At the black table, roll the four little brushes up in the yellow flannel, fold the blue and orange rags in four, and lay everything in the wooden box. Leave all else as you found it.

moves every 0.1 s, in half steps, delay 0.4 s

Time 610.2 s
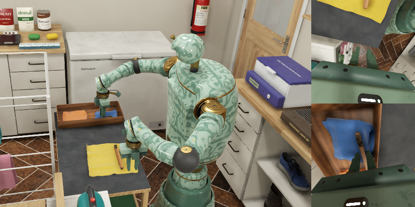C531 R448781674500600501540501408019e491725731 L495763545500600500596500527022e542702490

R503508500
R500504500
hold
hold
hold
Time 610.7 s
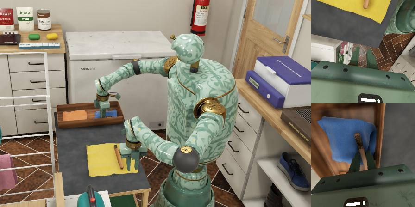C531 R448784674500600501540501408019e492726731 L495763545500600500596500527022e542702490

R503498500500500500481
hold
hold
hold
hold
R500500500
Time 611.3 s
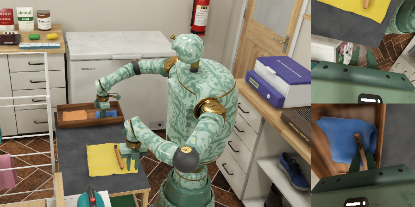C531 R448785674500600501540501408014e492726731 L495763545500600500596500527022e542702490

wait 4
R499492502
R500484503
R500480503
R500478503
R500474503
R500472503
R500474503
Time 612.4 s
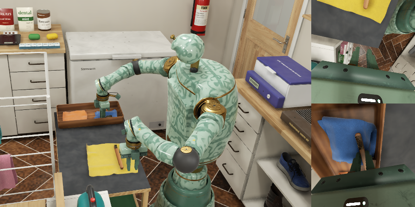C531 R448783674500600501540501408014e492725731 L494763545500600500596500527022e542702490

R500478503
R499482502
R499486502
R500492500
hold
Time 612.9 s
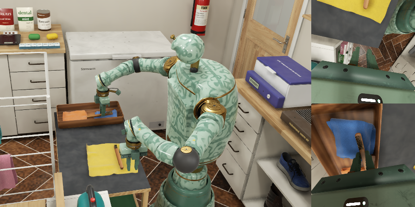C531 R448777675500600501540501408014e491723732 L495763545500600500596500527022e542702490

hold
hold
R501488498500498500500
R502476497500494500500
R502468494500492500500
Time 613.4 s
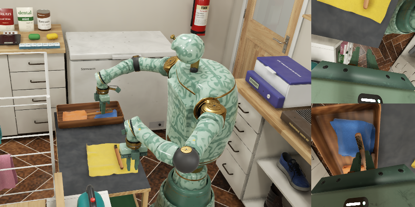C531 R448774675500600501540501408014e491721732 L495763545500600500596500527022e542702490

R504466491500492500500
R504470488500490500500
R504478488500490500500
R506486485500488500500
R508492479500484500500
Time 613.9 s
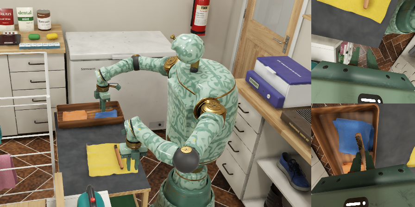C531 R448769674500600501544501410014e490720732 L495763545500600500596500527022e542702490

R510496468500480500500
R511496461500478500500
R512496455500474500500
R514496449500472500500
R516498443500470500500
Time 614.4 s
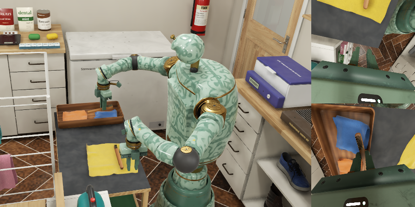C531 R449765669500600501554501416014e488719730 L495763545500600500596500527022e542702490

R517498441498470499500
R516496440497468500500
R516496440499468502500e476518451
R517498441500470500500
R517500441500470500500
